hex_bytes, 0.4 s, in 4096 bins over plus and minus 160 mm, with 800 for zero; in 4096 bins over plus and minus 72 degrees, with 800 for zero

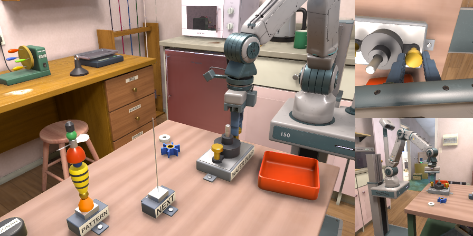R 155 357 706, 0 100 0, 44 0 90, 28. Base. Camera 1395, -1 41 91, 100 3 0

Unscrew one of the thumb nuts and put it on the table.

8008008008028062A3FF6800800800
